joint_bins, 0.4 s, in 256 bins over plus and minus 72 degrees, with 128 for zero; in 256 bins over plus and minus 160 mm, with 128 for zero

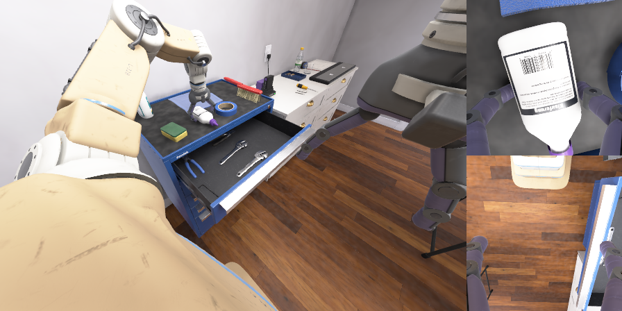R joints 163 -17 -119 77 -38 76 115, 281 39 380, 0 0 -100, 0 100 0, 126, tips 0 -74 146, 0 74 147. L joints -51 134 15 62 -56 32 -88, 427 632 160, 9 17 -98, 98 -20 6, 65, tips 0 43 146, 0 -39 147. Torso joints 497. Camera 78 62 550, 49 51 -71, 72 -70 0

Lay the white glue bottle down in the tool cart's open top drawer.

128 128 128 128 128 128 128 255 128 128 128 128 128 128 130 129 127 128 127 129 127 87 128 115 125 128 153 121 128
